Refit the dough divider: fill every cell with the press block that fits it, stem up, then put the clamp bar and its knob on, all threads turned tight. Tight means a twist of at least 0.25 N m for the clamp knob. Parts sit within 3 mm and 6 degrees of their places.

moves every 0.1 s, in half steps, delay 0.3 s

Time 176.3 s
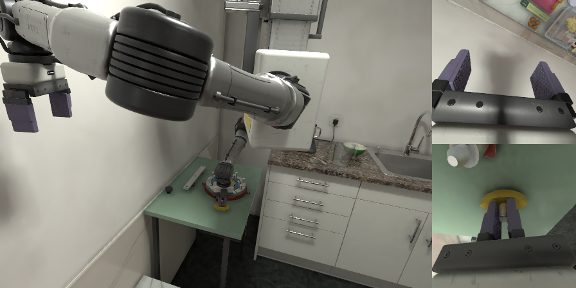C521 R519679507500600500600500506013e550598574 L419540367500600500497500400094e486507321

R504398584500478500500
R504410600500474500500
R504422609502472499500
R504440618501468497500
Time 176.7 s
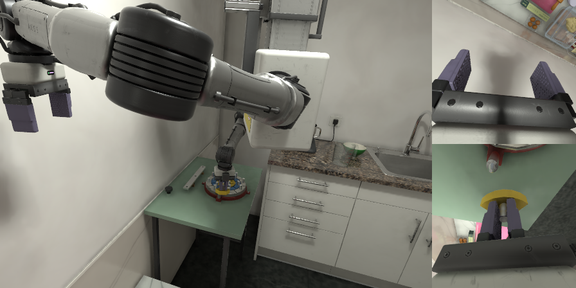C521 R520660516499600500599501515013e549586585 L419540367500600500497500400094e486507321

R505460624499466498500
R506492626500466500500
R506526622500468500500
R506564595500476500500
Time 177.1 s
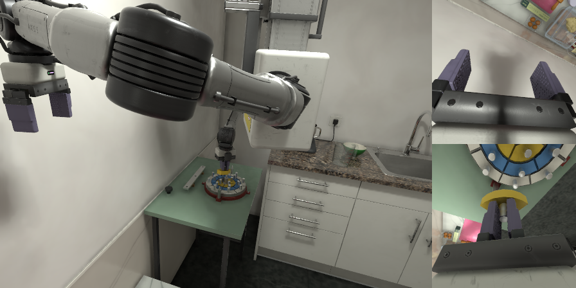C521 R521645540500600500593500536013e547557601 L419540367500600500497500400094e486507321

R503588569500482500500
R503592535500490500500
R501576515
R501554506
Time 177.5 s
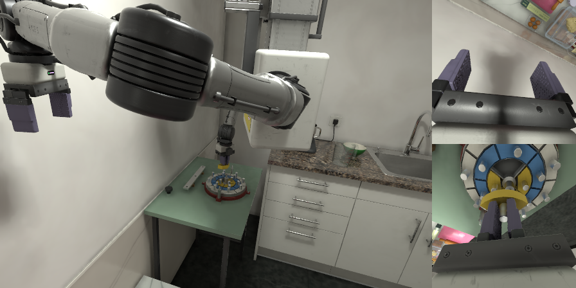C521 R522653562500600500584500554013e546539604 L419540367500600500497500400094e486507321

R501532502
R500514500
hold
R500500500500498500500
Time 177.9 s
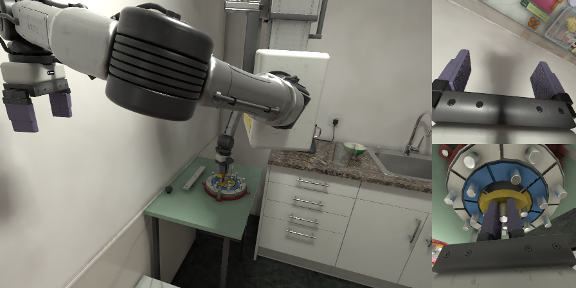C521 R522667566500600500582500557013e548551602 L419540367500600500497500400094e486507321

hold
hold
R500512500
R500526500500498500500
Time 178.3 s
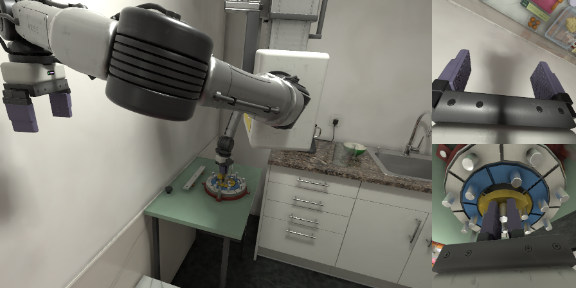C521 R522668566500600500582500557013e548553602 L419540367500600500497500400094e486507321

R499536498
R499536498
R500526500
R500516500
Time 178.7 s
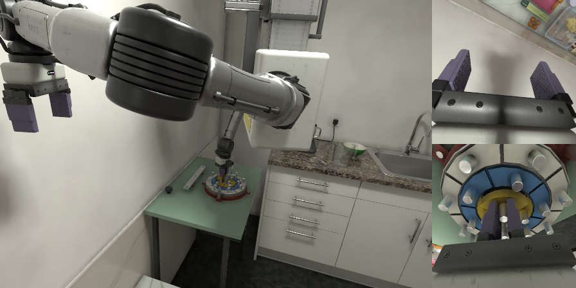C521 R522672566500600500581500558013e548555601 L419540367500600500497500400094e486507321

R498508501
hold
hold
hold
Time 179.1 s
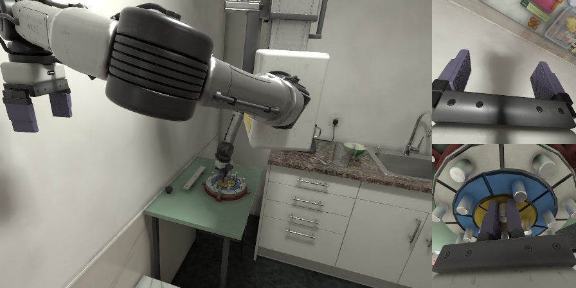C521 R522677566500600500581500558013e548560599 L419540367500600500497500400094e486507321

R500502500500500500510
R500502500500500500509
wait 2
R500500500
hold
R500496500
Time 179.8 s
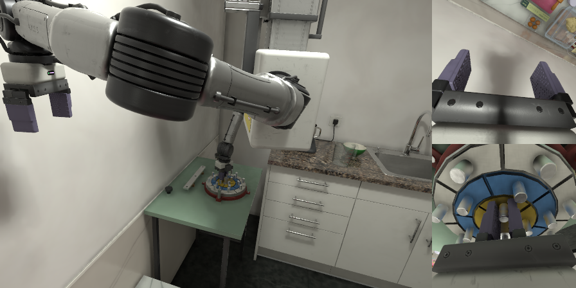C521 R522677566500600500581500558020e548561599 L419540367500600500497500400094e486507321

R500482500
R496466502500502500500
R481444508500512500500
R461434512500524500534
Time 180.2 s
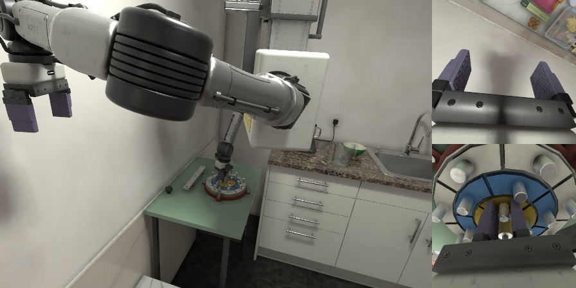C521 R522676566500600500581500558022e548561599 L419540367500600500497500400094e486507321

R433450520500542500500
R412476527500554500500
R404496529500562500500
R402504530500562500500
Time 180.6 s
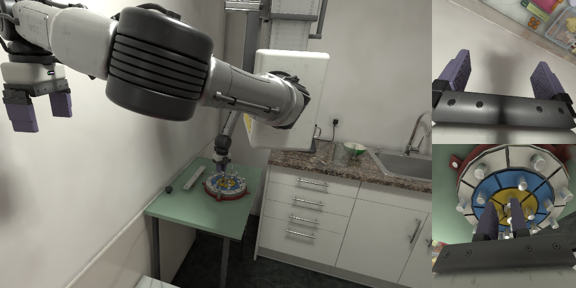C521 R517665568500600500588500548022e547552602 L419540367500600500497500400094e486507321

R407512530500560500500
R414516526500554500500
R428514523500546500500
R443512517500536500500
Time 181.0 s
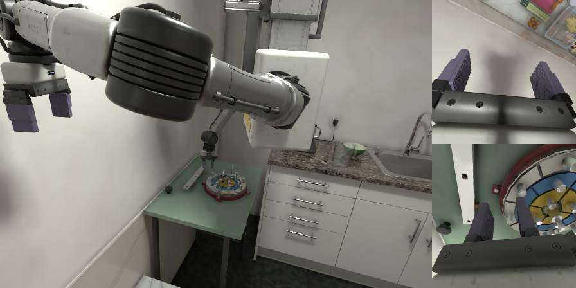C521 R497664574500600500600500506041e543555601 L419540367500600500497500400094e486507321

R462508514501524502500
R479506507501514502500
R490502503
R496502500500502500500
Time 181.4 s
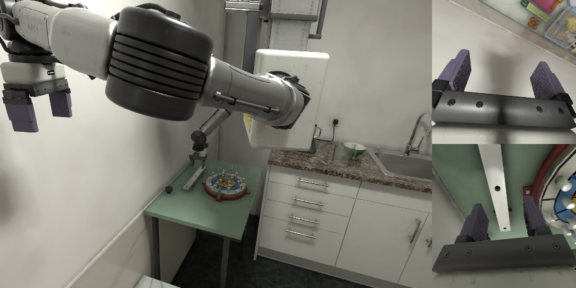C521 R483667578500600500597500475056e539563598 L419540367500600500497500400094e486507321

hold
hold
R501516502
R501534502
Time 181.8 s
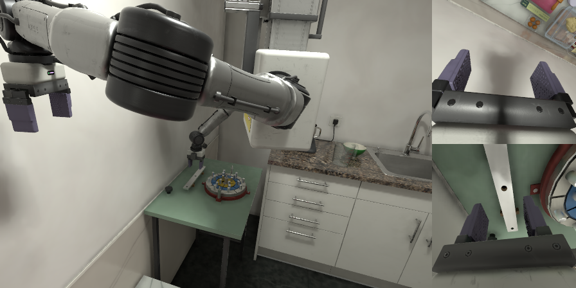C521 R481668579500600500596500471056e538565597 L419540367500600500497500400094e486507321

R502552499
R502560499e486538478
R500558500e485540476
R497548499502500499460
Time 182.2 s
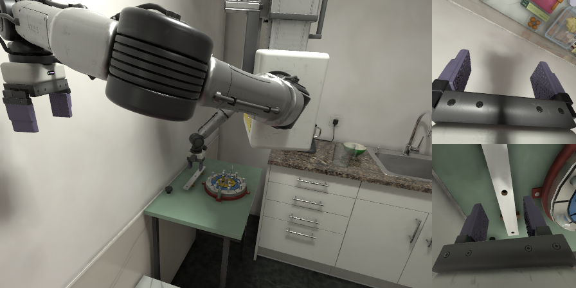C521 R481672579500600500596500471056e537568596 L419540367500600500497500400094e486507321

R500536500502500499460
R500522500500500500460
R501510502
R500504500500500500460
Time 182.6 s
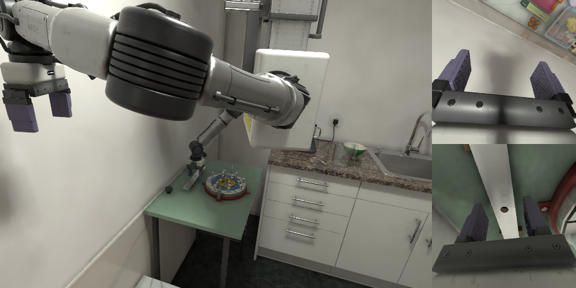C521 R481684579501600500596499471056e535576591 L419540367500600500497500400094e486506321

R500500500500500500460
R500500500500500500467
hold
hold
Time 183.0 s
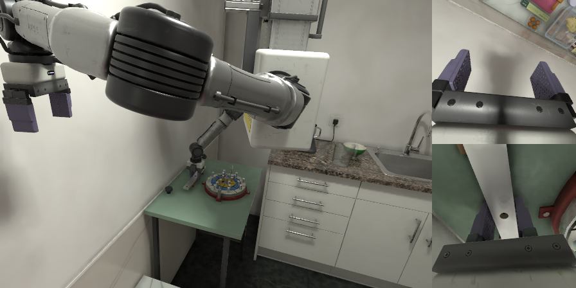C521 R481686579500600500596500471032e534579590 L419540367500600500497500400094e486506321

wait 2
R502482499
R508464498
R528440489
R555422475
R580418464500500500500
